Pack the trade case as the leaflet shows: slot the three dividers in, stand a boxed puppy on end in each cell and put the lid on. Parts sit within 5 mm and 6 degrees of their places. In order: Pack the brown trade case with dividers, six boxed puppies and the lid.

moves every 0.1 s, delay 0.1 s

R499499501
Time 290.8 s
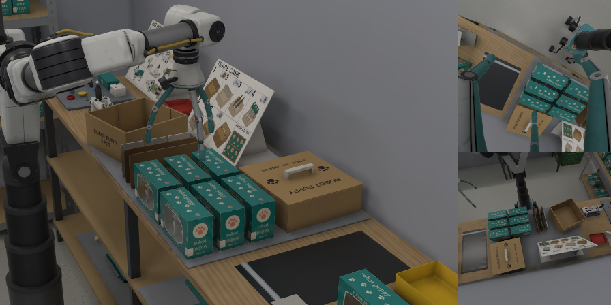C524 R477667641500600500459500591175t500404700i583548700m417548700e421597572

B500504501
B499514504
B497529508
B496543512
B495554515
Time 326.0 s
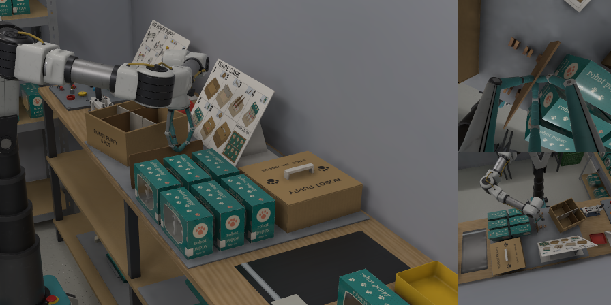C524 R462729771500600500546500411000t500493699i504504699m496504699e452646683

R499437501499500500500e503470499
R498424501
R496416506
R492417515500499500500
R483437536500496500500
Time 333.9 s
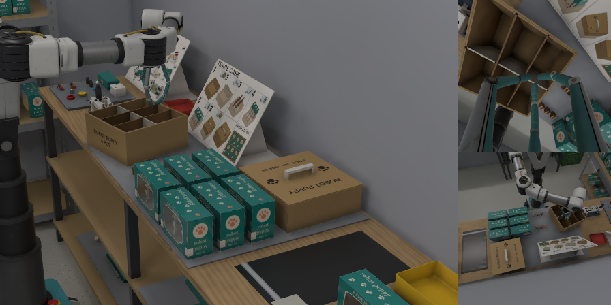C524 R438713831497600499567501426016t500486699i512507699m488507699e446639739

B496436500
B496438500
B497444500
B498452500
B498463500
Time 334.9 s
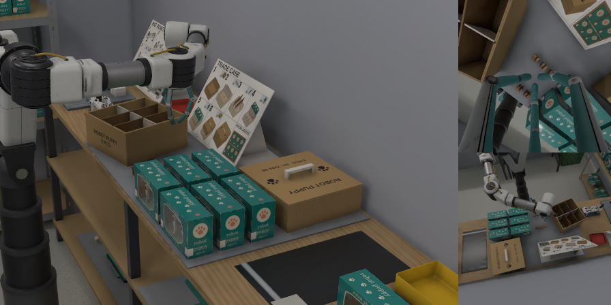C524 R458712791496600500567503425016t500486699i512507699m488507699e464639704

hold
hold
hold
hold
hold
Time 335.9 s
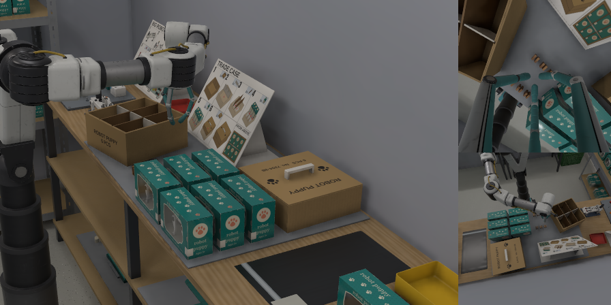C524 R459712789496600501566503425025t500481699i516509699m484510699e467639699

R526497427510504506500t500484500i515509500m485508500
R530497415512505507500t500484500i515509500m485508500
R532497408513505508500t500484500i515509500m485509500
R533497405513505509500t500488500m489506500
R533497405513505509500i506503500
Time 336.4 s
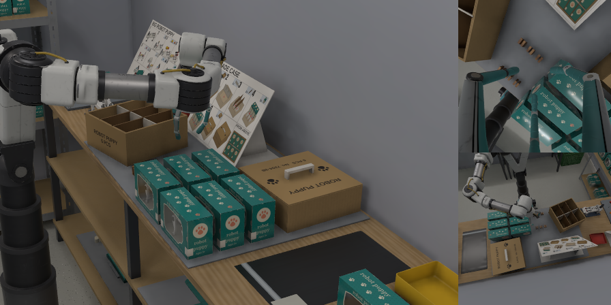C524 R469712762489598516561519423080t500453699i540523699m460523699e478644662

R533497405513505509500i502501500m498501500
R533498405513505509500
R533498405513505508500
R534498406513505509500
R534498406513505509500e456492422
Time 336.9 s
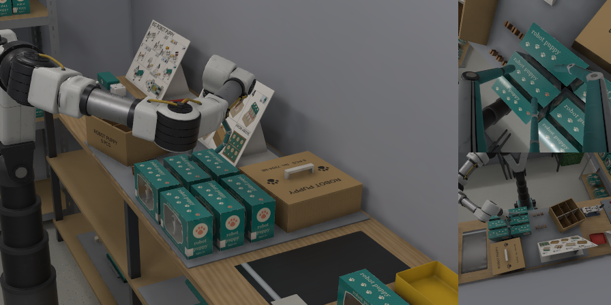C524 R483711725479592535552540425093t500447699i546526699m454526699e470648616

R534499405513505509500
R534499405513505509500
R534500405513505509500
R533502408513504509500
R529511419511504508500
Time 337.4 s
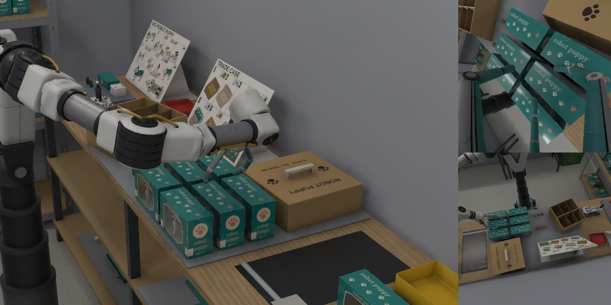C524 R496710689471580552541559431093t500447699i546526699m454526699e453645589

R523521434509503506500
R514526457506502504500
R507526477
R502518491
hold
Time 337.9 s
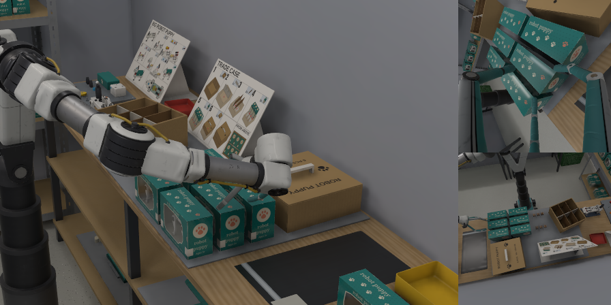C524 R506717665467571563533571438093t500447699i546526699m454526699e448646584

hold
hold
hold
R497506503
R496514506
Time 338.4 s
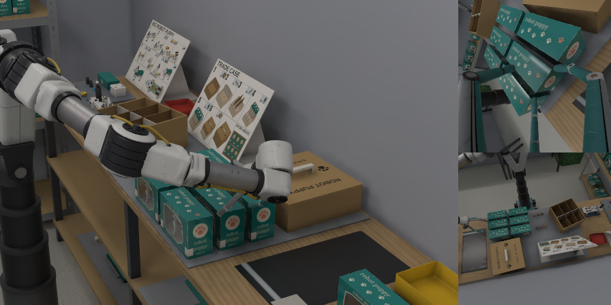C524 R506720664467571563533571437093t500447699i546526699m454526699e448647585

R494523511
R492528513
R492527513
R492523512
R495514508499501499500
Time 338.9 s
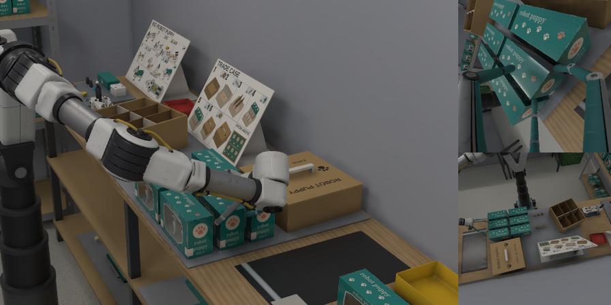C524 R504729668467571563533571438093t500447699i546526699m454526699e449650586

hold
R498501502
hold
hold
hold
R498499500t500506500i495497500m505497500
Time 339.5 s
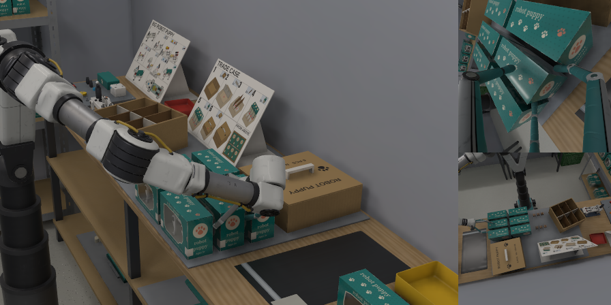C524 R503732669468571562533570437093t500447699i545526699m454526699e449651587

R498500500t500511500i490494500m510495500
Rt500512500i490494500m511494500
Rt500512500i501500500m499501500
Rt500512500i501502500
Rt500502499i492497499m508497499
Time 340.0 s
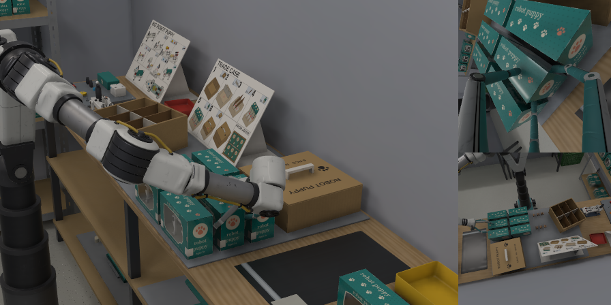C524 R503732669468571562533570437078t500462700i542523700m457524700e449651587

R499499500500500500500t500501499i486493499m512494499
R499498500t500502499i488493499
R499491500498500499500t500508499i486494499m513494499
R499480500495500497500t500509498i485494498m515494498
R498464501490500494500t500509499i483493498m517493498
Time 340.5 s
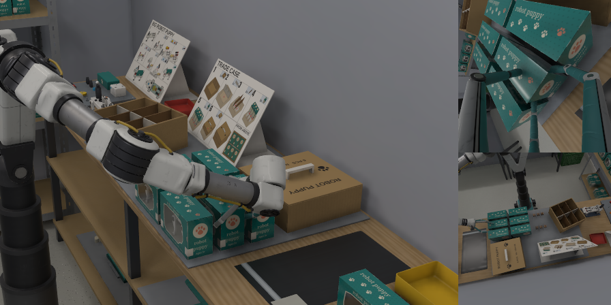C524 R503732669468572562533570436073t500464699i540521700m458522700e449651587

R498451502483500491500t500508499i482492497m519492497
R495444506474499487500i480491496m521492497
R493445510466499483500t500506499i477491496m523492497
R493455513460500480500t500506499i475492496m524492496e518481515
R494463512458501478500t500507498i473492495m526492495e527488527
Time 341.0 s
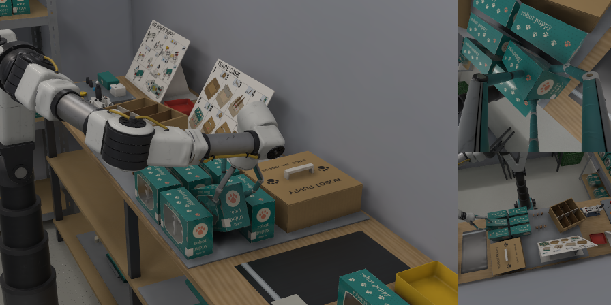C524 R502715669480591537542542420067t500470698i540519699m459520699e449643584

R497455510463501480500t500508498i471492494m528492495e529487530
R498440507470501483500i470492494m529491494
R498423505478500488500t500505499m530492494
R496415507484499491500t500501500i471495494m530494494
R489419520488494494500m530495495
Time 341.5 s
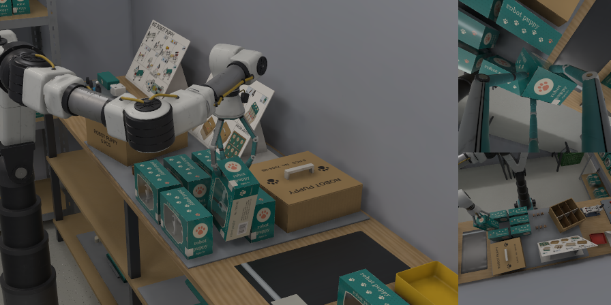C524 R503694670503600495546494411062t500476696i540518699m459520699e459637595

R482430537491489496500t500500501i470496495
R473452558495481498500t500499501m530495495
R467473572498476499500m531496494
R463489580500473500500i470496494
R461496582500472501500t500499500i470497494
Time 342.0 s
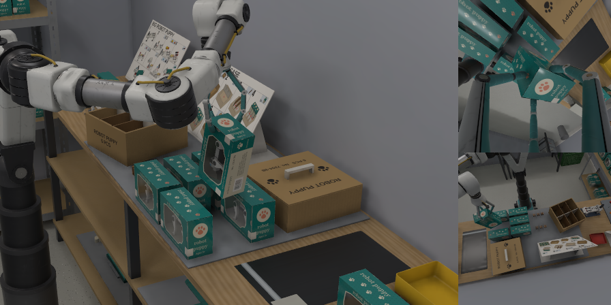C524 R496673688511599488562484424064t500474698i540519699m460520699e470630613

R461498583501472501500i469497494
R461499584501472501500t500499500m531496494
R461499584502472500500t500506498i474489495m526488495
R461499583502472499500t500507498
R461500583502472497500
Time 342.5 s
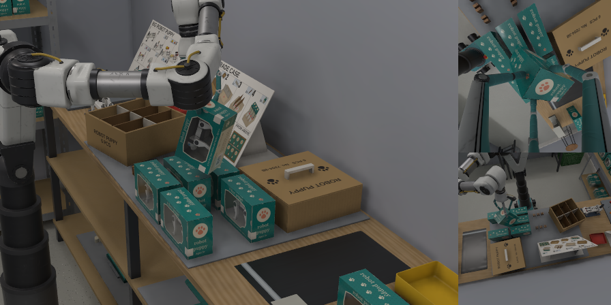C524 R481673721513599493587485453064t500473697i540518699m459519699e478629640

R461501583502471496500i474492495m527491495
R460502583503471494500m527492495
R460502583504472492500e486437552
R460503582504472490500i473492495e481429550
R460503581505472488500e478438551
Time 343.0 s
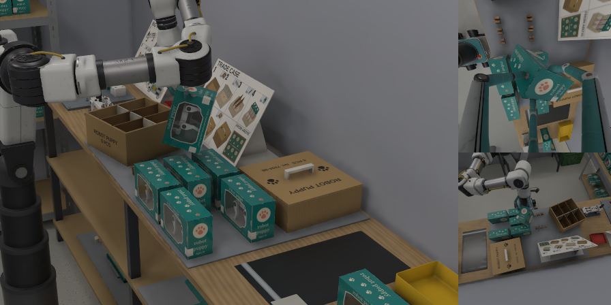C524 R467674755521598502597479489064t500473697i540517699m459518699e477625669

R460505581505472487500m528492495e477469557
R461507581506472486500
R462507581507472485500i473493495m528493495
R460507580507472485500
R461506579507472485500
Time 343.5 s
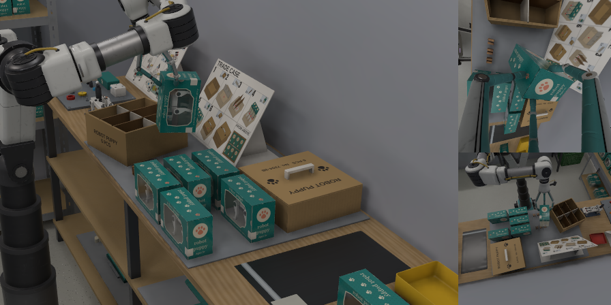C524 R452677788534592519589462524064t500473697i540517699m459519699e467609692

R463506576507473485500
R467505568506476486500i472493495
R472504558506480488500
R479503544505485491500t500505499
R485502531504489494500i472494495
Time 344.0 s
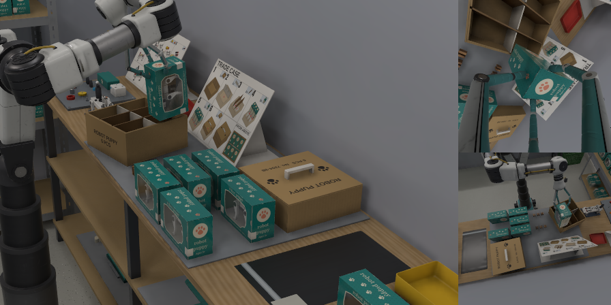C524 R440679817541583538569444547063t500474697i540517699m459519699e455609712

R491501517503493496500m529493495
R495499508
hold
hold
hold
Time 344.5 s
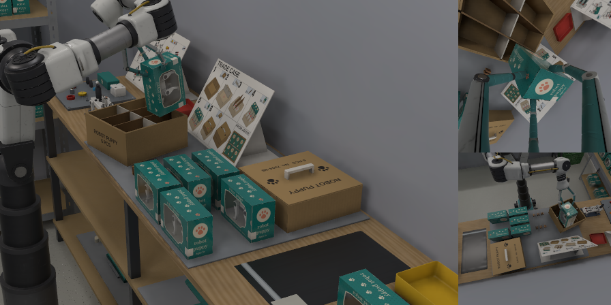C524 R437679824541580544562440551064t500473697i540518699m460519699e452610716

hold
Rm529494495
R499499499
R499499498
Ri471495495
Rt500504499
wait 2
R500498502498501502500
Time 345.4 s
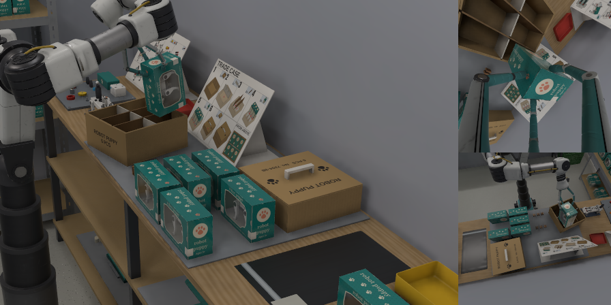C524 R437679824541580544562440551064t500474697i540518699m460520699e452610716

R501500504497501505500
R502504504496501506500i471495494
R501509503
R500511502
R499511500500500501500
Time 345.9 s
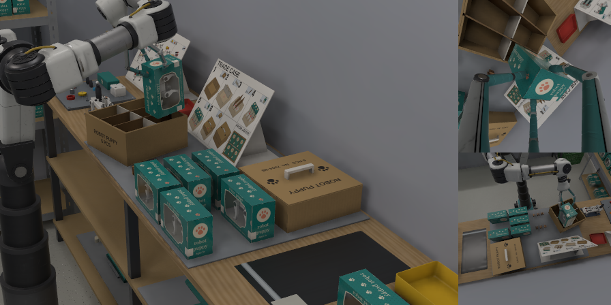C524 R438681824537584540566446552064t500474697i540518699m460520699e452612717

R499510499
R499507497t500503500
R498504496
R496502495
R496503497499500500500
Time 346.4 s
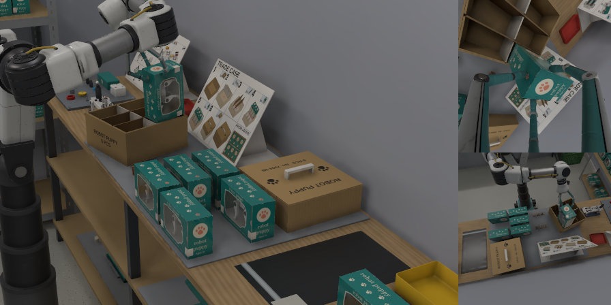C524 R438685824536584540567447552064t500473697i540518699m460519699e453615716

R497504500
R499505505497500500500
R500504509496500500500
R499503508
R499501505498500500500t500503499
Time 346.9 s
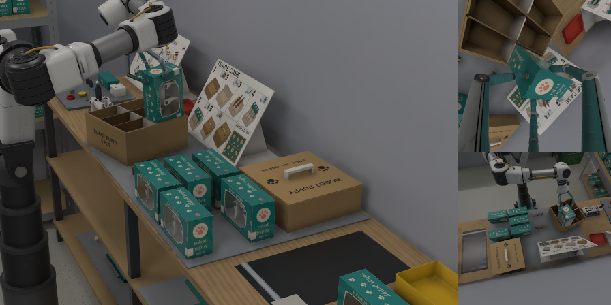C524 R437687824536585538567448554064t500473697i540518699m460519699e452616718

Rm529494494
hold
Rt500502500
hold
R499501502498500500500
R500507507495500501500
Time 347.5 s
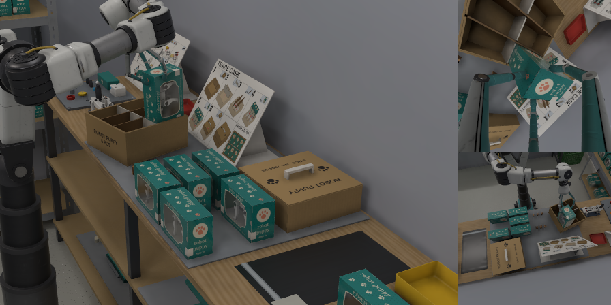C524 R438688825536586536567450555064t500473697i540518699m460519699e451616719

R500517510494500501500i470496494
R500529508
R499538504m530495494
R499543501
R499544499
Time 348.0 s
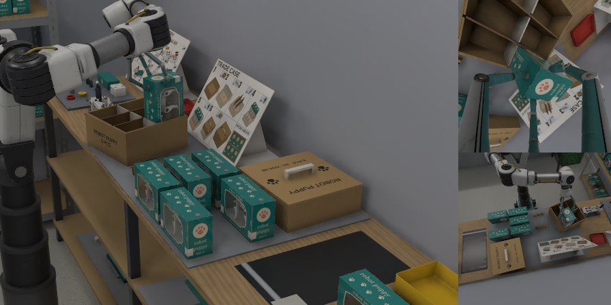C524 R438696828534589531568454557064t500473697i540518699m460520699e447621724

R499541500
R499535499
R499526500
R498516499
R498508499t500502500
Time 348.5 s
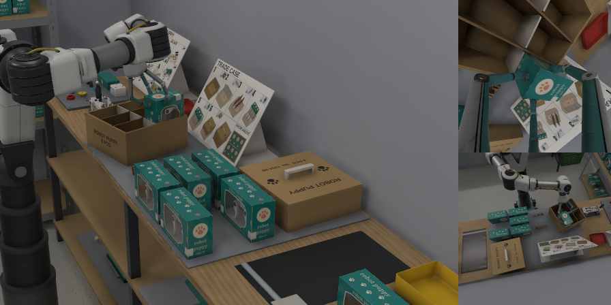C524 R438712828535589531568454557064t500473697i540518699m460520699e447629725

hold
hold
hold
R499499500499500500500t500501500i485497498m515497498
R499498500t500499500i500499500m500500501
R499498500i501500500m499501500
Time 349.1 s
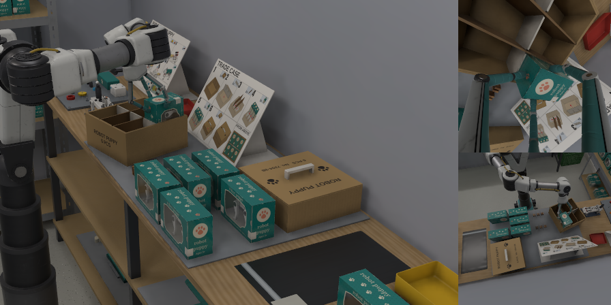C524 R438714828534589531567454557064t500473698i540518699m459520699e447630725

R499496500t500498500i501501500m499501500
R499489499t500498500i500502500m499501499
R499478499t500497500i501502500m499501500
R500460499501500500500t500486501i505506500m494505500
R502447495501501501500t500489501i502505500m499503500
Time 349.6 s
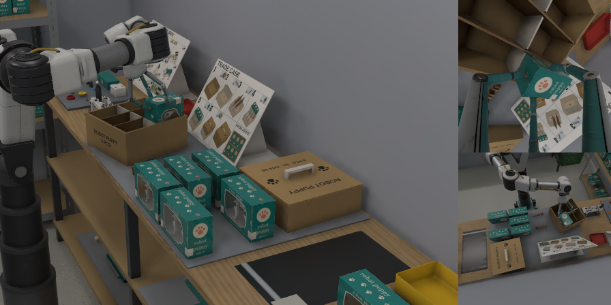C524 R438712828534589530567454558071t500470698i543520700m456521699e447629725

R512445479503506505500t500487501i504506500m496505500
R523454459505511510500t500486501i507506500m493506500
R537471438507517515500i506504500m494505500
R546486424509520519500i501501500m498502500
R550498416509522522500t500498500i498499500m502499500
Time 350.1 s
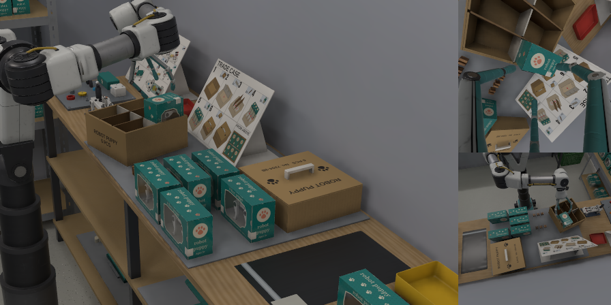C524 R444694818530590532576457549102t500447699i551529700m448530700e457620713

R551502413510523523500i496498500m503498500
R551504412510524523500i497499500m504498500
R550505412509524522500
R550506412508524522500
R550506413508523522500
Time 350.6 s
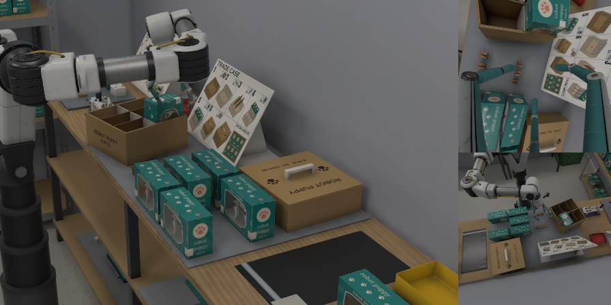C524 R464694785513591538596479517098t500445699i548528700m452528700e477628671

R550507414507523523500
R550508414506523523500
R550509414505523524500
R550510414504523524500
R550511415504522525500
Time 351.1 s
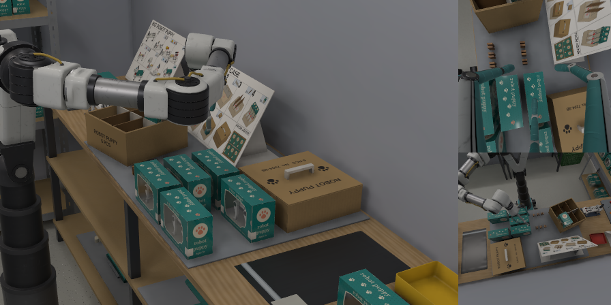C524 R483697751498589545598511484097t500445699i548528700m452528700e476638630

R551512415503522525500e473510440
R551514415502521525500
R551514415501521525500
R550515414501521526500
R550514414501521526500
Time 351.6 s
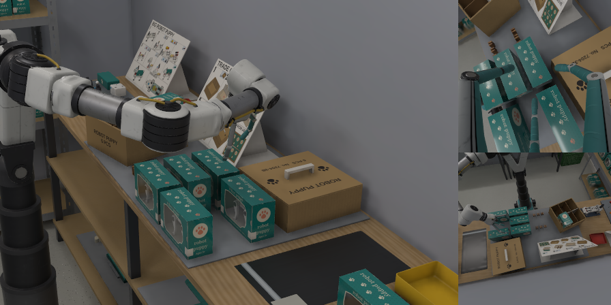C524 R503702717482584552580543458097t500445699i548528700m452528700e465643606

R549515414500521526500
R548517417500520525500
R541524428500517522500
R532531443500514517500
R519533463500509511500
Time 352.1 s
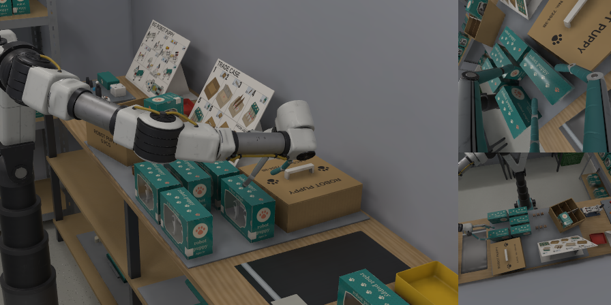C524 R523709684469574560545567441097t500445699i548528700m452528700e463648603

R509530480
R502519492
hold
R498503500
R498500501
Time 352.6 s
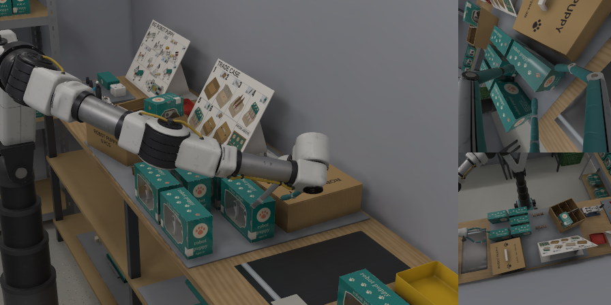C524 R528719674467570563533571438097t500445699i548528700m452528700e465653608

hold
hold
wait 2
R497498501
hold
R497498501
